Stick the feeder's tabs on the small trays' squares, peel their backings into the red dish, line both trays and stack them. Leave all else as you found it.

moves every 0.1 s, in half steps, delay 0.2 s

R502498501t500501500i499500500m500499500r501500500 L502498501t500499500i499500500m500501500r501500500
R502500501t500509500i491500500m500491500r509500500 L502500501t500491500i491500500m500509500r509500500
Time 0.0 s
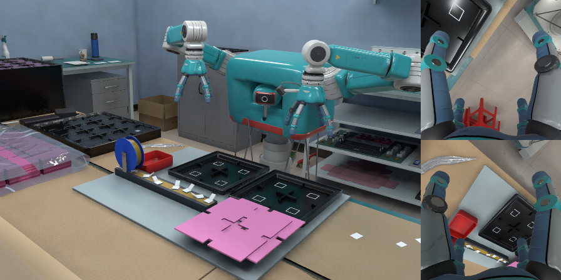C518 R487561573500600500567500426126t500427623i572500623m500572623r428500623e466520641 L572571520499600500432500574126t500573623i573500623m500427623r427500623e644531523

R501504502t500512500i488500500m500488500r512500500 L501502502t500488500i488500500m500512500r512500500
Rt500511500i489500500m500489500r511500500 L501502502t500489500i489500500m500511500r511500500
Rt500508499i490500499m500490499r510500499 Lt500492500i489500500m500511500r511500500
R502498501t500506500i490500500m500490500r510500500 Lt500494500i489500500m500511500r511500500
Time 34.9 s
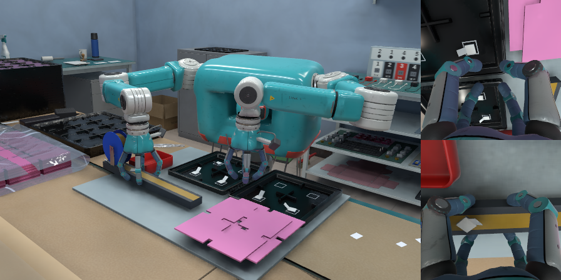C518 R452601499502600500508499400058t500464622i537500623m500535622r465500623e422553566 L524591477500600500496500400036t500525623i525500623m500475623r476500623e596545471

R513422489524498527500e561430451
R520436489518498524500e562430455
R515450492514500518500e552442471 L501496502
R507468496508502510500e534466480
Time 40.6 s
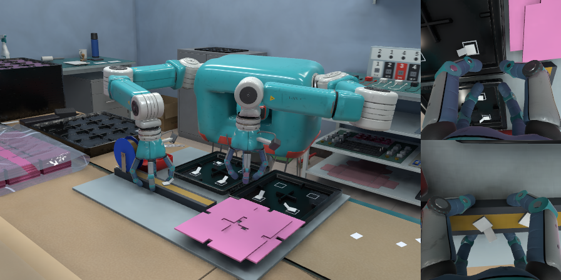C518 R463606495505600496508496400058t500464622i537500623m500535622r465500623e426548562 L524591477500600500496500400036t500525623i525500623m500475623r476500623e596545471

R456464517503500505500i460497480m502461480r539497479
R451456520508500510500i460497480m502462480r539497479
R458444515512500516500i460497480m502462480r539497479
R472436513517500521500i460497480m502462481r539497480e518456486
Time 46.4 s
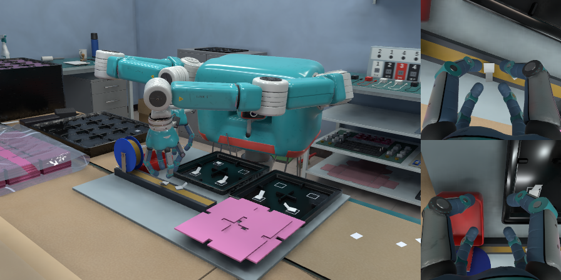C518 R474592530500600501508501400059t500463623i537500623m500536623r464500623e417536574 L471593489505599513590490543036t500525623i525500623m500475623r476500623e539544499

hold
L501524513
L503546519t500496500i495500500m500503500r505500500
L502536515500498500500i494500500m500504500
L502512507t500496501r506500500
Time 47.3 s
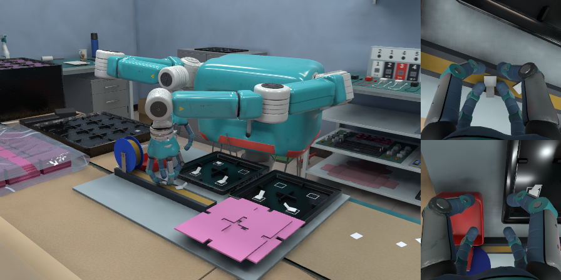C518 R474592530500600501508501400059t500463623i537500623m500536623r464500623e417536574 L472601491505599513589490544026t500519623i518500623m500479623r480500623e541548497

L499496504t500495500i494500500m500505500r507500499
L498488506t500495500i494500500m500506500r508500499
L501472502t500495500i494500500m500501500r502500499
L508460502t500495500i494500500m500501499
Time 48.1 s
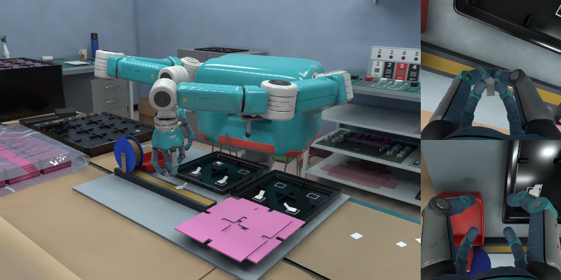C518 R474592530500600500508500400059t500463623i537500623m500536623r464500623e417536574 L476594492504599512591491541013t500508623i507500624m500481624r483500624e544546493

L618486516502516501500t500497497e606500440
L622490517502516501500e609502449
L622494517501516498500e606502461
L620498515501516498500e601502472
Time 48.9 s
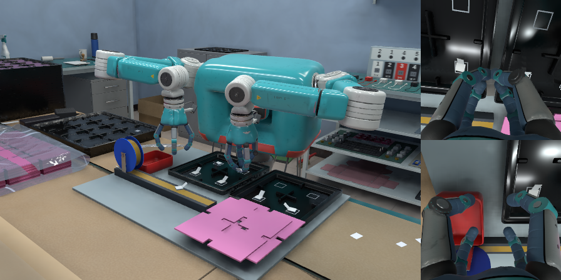C518 R474592530500600501508501400059t500463623i537500623m500536623r464500623e416536574 L527593498507599511598491520012t500507623i506500623m500482624r484500624e590545471

L596518514501512498500
L568516510501510498500
L538508506i496500498
L514502502
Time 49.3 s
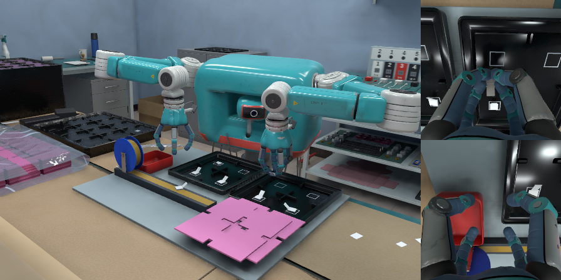C518 R474592530500600501508501400059t500463623i537500623m500536623r464500623e416536574 L550597501508599511599491510013t500508622i506500623m500482624r484500624e612546472

hold
Lt500498499
hold
hold
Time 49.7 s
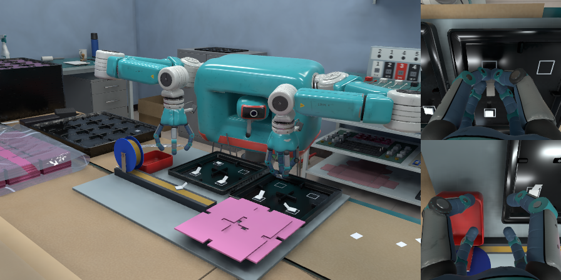C518 R474592530500600501508501400059t500463623i537500623m500536623r464500623e417536574 L553598501509599511599490508013t500508622i506500623m500482624r484500624e617546473

hold
Li497500498
hold
hold
Lt500499499
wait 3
L503514505500502500500
L504532507500504500500
L504536507
L501528504499502502500
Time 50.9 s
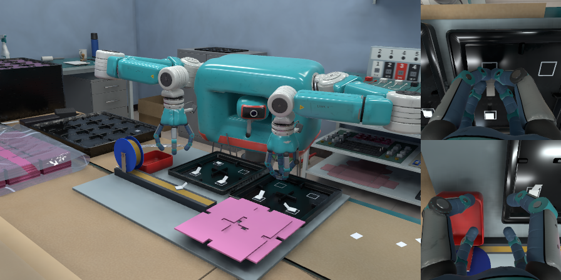C518 R474592530500600501508501400059t500463623i537500623m500536623r464500623e417536574 L553601502509599511599490507013t500508622i506500623m500482624r484500624e617547473

L501520504
L501512502
L501512502501500498500
Li497500498
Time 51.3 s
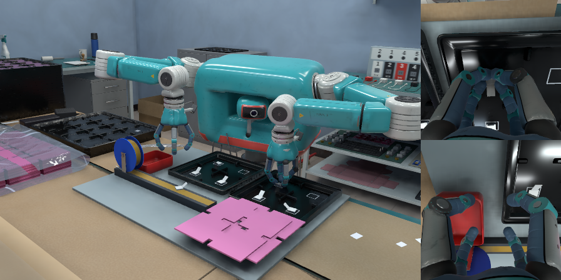C518 R474592530500600500508500400059t500463623i537500623m500536623r464500623e417536574 L553606502508599510599491506013t500508622i506500623m500482624r483500624e617550473

R502498501 Lt500503499i502500499m500505498r505500498
L502508501t500510500i510500500m500501499r500500499
L502504501t500514501i516500501m500498500r497500500
L501500502m500498500r496500500
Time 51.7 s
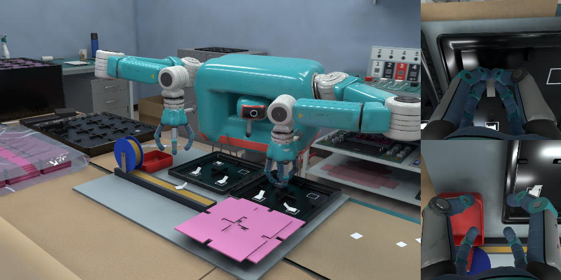C518 R474592531500600501508501400059t500463623i537500623m500536623r464500623e417536574 L553606502509599510599491506014t500510622i507500622m500482623r483500623e617551473

L501492502t500506501i509500501m500497501r496500501
L502482501r496500500
L500470500i501500500r498500500
L494464498499504502500t500503500i504500500m500496500r496500500
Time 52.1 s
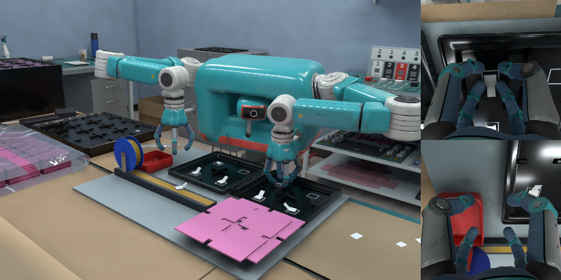C518 R474592530500600501508501400059t500463623i537500623m500536623r464500623e417536574 L553605502509599511599490506029t500522623i521500623m500480623r480500623e617551473

L469474493500526506500
L439484487499552510500e444498491
L412488482499572512500i501500500
L398488478498582514500
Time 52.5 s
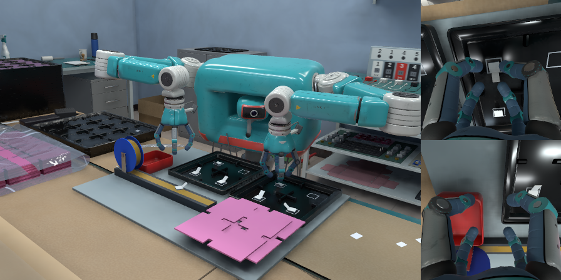C518 R474592530500600501508500400059t500463623i537500623m500536623r464500623e417536574 L548600501507599509599493492035t500525623i524500623m500476623r476500623e614548472

L396488477498586516500
L394488477496590515500
L392488476492590514500
L394488477492588514500
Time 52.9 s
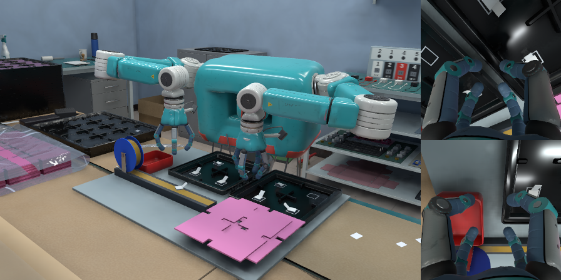C518 R474592530500600501508501400059t500463623i537500623m500536623r464500623e417536574 L526597496501600505577502436036t500525623i525500623m500475623r476500623e597549471

L394488477490588512500
L394488477489590511500
L396488477487588509500e422486528
L402488479485584508500e425484531
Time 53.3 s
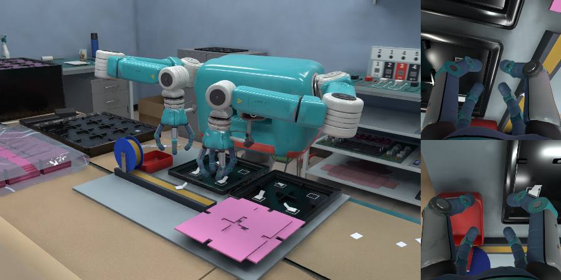C518 R474592530500600501508501400059t500463623i537500623m500536623r464500623e417536574 L502595490494600500520501402036t500525623i525500623m500475623r476500623e578550474

L422490483486568506500e444490528
L445492487490546506500e459494522
L472494494495524505500
L492498500498508501500
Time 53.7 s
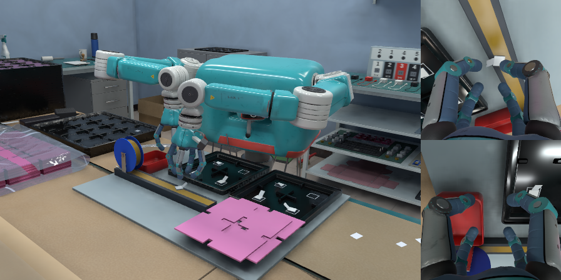C518 R474592530500600500508500400059t500463623i537500623m500536623r464500623e417536574 L483593485488599496465492407036t500525623i525500623m500475623r476500623e562547480

hold
hold
L498506493
L492518485
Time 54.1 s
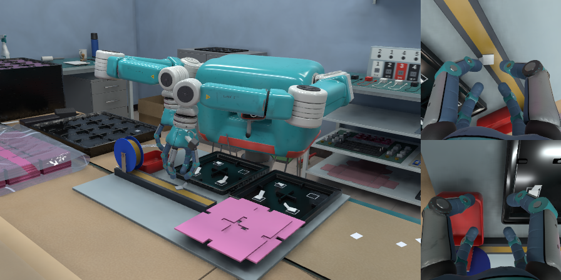C518 R474592530500600501508501400059t500463623i537500623m500536623r464500623e417536574 L480593485487599495458490410036t500525623i525500623m500475623r476500623e559547482

L489530487
L491532493500502500500t500496500i495500500m500505500r504500500
L497522497t500495500i494500500m500506500r505500500
L499510498499500502500t500495500r505500500
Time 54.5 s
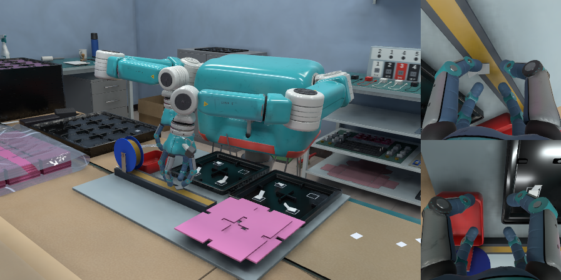C518 R474592530500600501508501400059t500463623i537500623m500536623r464500623e417536574 L479599482487599495458490410036t500525623i525500623m500475623r476500623e558549482

Lt500495500i494500500m500506500r505500500
Lt500495500i494500500m500506500r505500500
Lt500495500i494500500m500507500r505500500
L500500500t500495500i494500499m500507499r505500500
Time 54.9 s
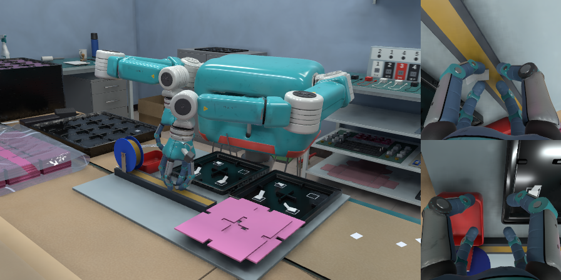C518 R474592530500600500508500400059t500463623i537500623m500536623r464500623e417536574 L478600482487599495458490410026t500519623i519500624m500479624r481500623e558551483

L500496500t500495500i493500499m500508499r505500500
L500488500t500495500i498500499m500503499r506500500
L500472500t500495500r506500500
L506462502500496500500t500495500m500503498r506500500
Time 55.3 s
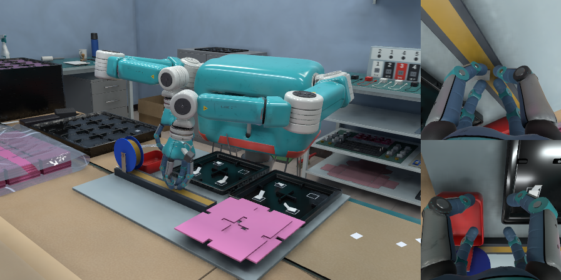C518 R474592530500600501508501400059t500463623i537500623m500536623r464500623e417536574 L478600482487599495458490410018t500513623i516500625m500481625r486500624e558551483

L539468502502476499500t500495500r506500499
L574480502505452497500t500495500r506500499
L599486501505436497500i497500499m500504499e582492460
L612486502505428495500t500497497i492500496m500509496r506500496
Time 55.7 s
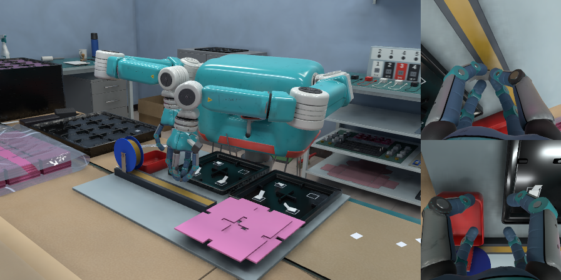C518 R474592530500600501508501400059t500463623i537500623m500536623r464500623e417536574 L484594482488599495470491405013t500507624i516500624m500481625r492500624e560548481

L617488503505422495500t500497497i492500497r506500496
L618492502504422495500
L618494502502422494500
L617496503501422496500
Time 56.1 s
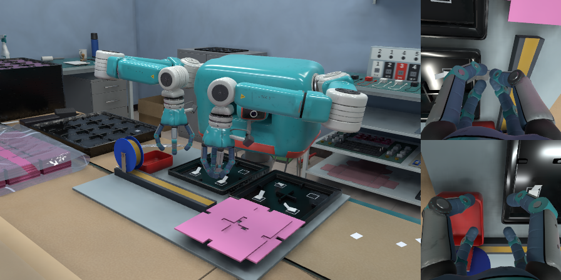C518 R474592530500600501508501400059t500463623i537500623m500536623r464500623e417536574 L508592482494600493524495403012t500507623i516500624m500481625r493500623e580546473

L617498503501422496500t500498498e601488497
L618500502499422496500
L616506501497422495500
L615512503497422497500t500498499r504500498
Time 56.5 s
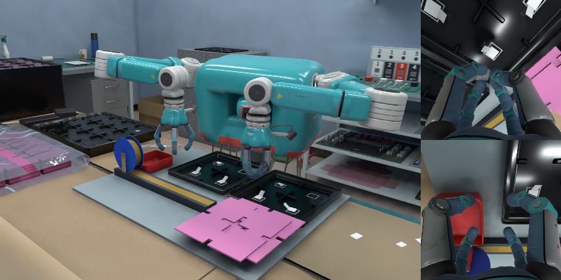C518 R474592530500600501508501400059t500463623i537500623m500536623r464500623e417536574 L534592482500600492574495433012t500507623i516500624m500481625r493500623e602545471

L613516502495424496500
L607518503495428496500
L582516502494444498500
L558512501496460499500
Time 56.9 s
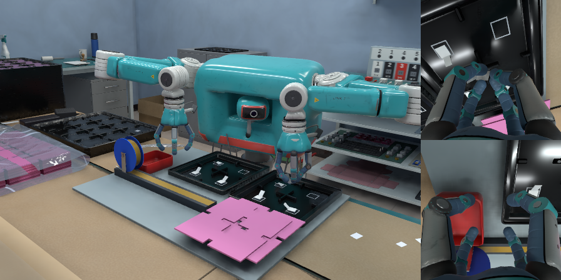C518 R474592530500600501508501400059t500463623i537500623m500536623r464500623e417536574 L559596483507599491598491484012t500507622i516500624m500481625r493500623e624543475

L529506502498480499500
hold
hold
hold
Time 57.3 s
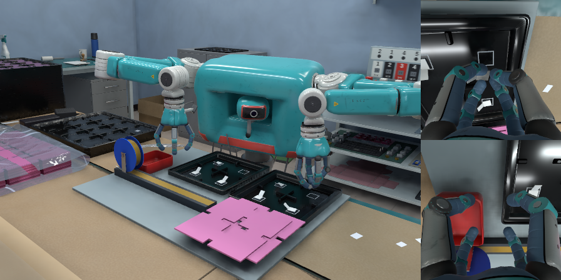C518 R474592530500600501508501400059t500463623i537500623m500536623r464500623e417536574 L570598483510599491599491510012t500507622i516500624m500481625r493500623e637541481

hold
hold
Lt500498498r503500497
hold
Lt500499499r503500498
Lt500499499
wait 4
R500460500498500499500t500493500i507500500m500507500r493500500 L513514504500492500500
R498420493t500491500i509500500m500509500r491500500 L523530506500484500500
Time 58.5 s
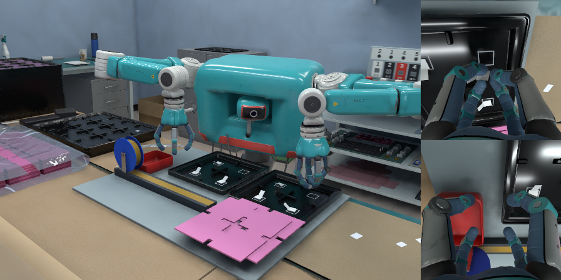C518 R474592530500600501508501400059t500463623i537500623m500536623r464500623e417536574 L570598483510599491599491509013t500508622i516500624m500481625r493500622e636541481

R490402470498500499500 L521532506500484500500
R480406445497500497500m500505500r495500500 L510528503498488499500
R470436415 L503520503500492500500
R462472396499500498500e534492460 L501512502
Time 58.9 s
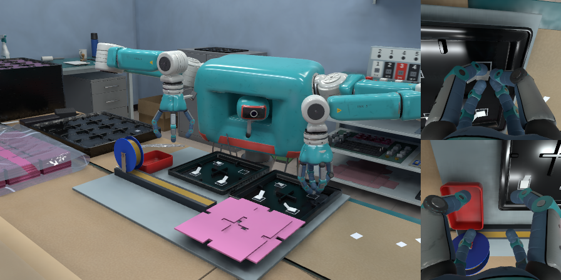C518 R473578527501600499508499400074t500456623i544500623m500543623r457500623e418530575 L573604484511599492598491518013t500508622i516500624m500481625r493500622e639543482

R461514392499500498500
R465546401496498499500 Li493500497m500509497
R476584431496498499500 Lt500503500i496500498m500507498r499500500
R488604461494500498500 Lt500510501i501500499m500502499r490500501
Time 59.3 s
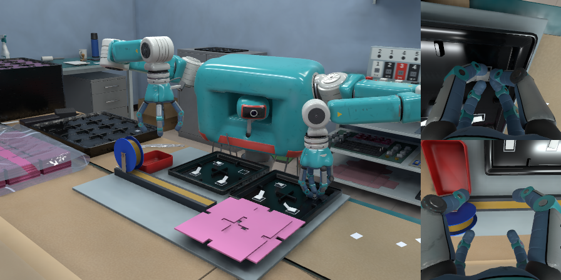C518 R466571506504600498508498400077t500455623i545500623m500545623r455500623e424528567 L573606484511599492597491521013t500508622i516500624m500481624r493500622e639543482

R494592486 L499504502t500514501i505500499m500499499r485500501
R499564498498500499500 L501500502m500498500
R502532501 L501492502i506500500m500498500
L501480502
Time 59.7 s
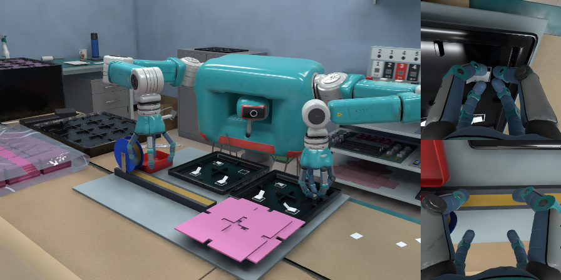C518 R462591496505600496509495400077t500455623i545500623m500545623r455500623e426540563 L573606484511599492597491521021t500516622i516500623m500481623r487500623e639543482

L500470500i501500500r499500500
L493466502500502500500t500497500i497500500m500503500r503500500
L468472512507504498500t500499500i496500499m500504499r504500499
L437484524518506497500t500495498i492500497m500509496r510500496e427514463
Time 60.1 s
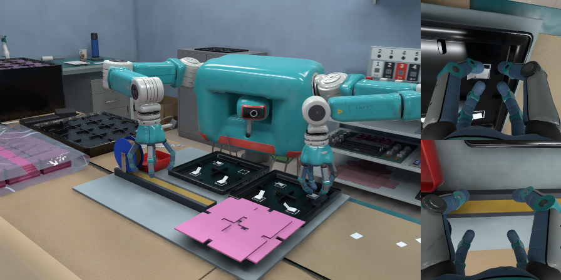C518 R462595496505600496509495401077t500455623i545500623m500545623r455500623e426543562 L574603484511599493597491521029t500522623i522500623m500479623r478500623e639542482

L409490535526508497500t500501500i500500501m500501500r501500499e402518456
L396490540528510497500t500497499i497500499m500504499r504500498e386522460
L412490534523510498500t500500501i502500502m500497502r498500502e404524473
L439494525516506500500i498500499m500501500r501500500
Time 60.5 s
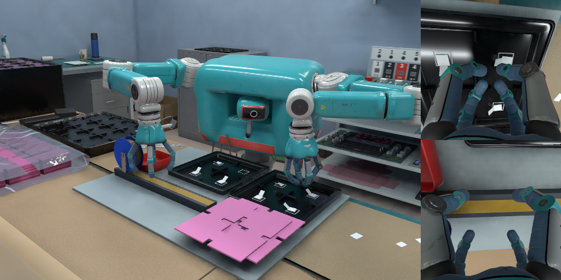C518 R462595496505600496509495401077t500455623i545500623m500545623r455500623e426543562 L561599489513599504598487515020t500519622i516500621m500485621r485500621e626544476

L469496514t500497499i493500497m500506498r506500498
L492496506502502501500t500501500i499500500m500500501r500500501
Lt500497499i496500499m500504499r504500499
Lt500501501i503500501m500498501r498500501
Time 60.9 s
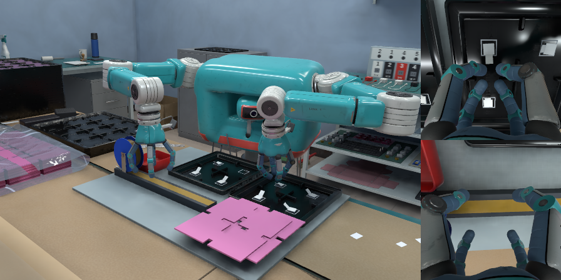C518 R462595496505600496509495401077t500455623i545500623m500545623r455500623e426543563 L546598494514598516598485509020t500518622i515500622m500485622r485500622e610547472

Lt500500501i504500502m500496501r496500501
hold
R500506500
R501522498
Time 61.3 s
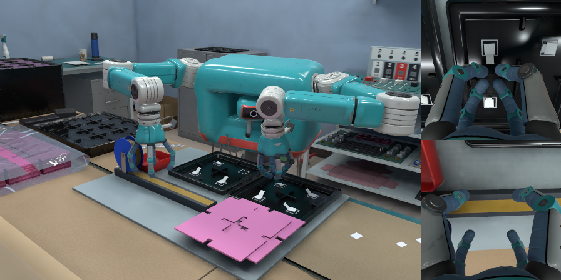C518 R462595496505600496509495401077t500455623i545500623m500545623r455500623e426542563 L546598494514598516598485508018t500518622i515500622m500486622r486500622e610548472

R501536496e503514497
R501542496498500499500
R501534498t500509500i491500500m500491500r508500500
R500520500t500512500i488500500m500488500r512500500 L499498502
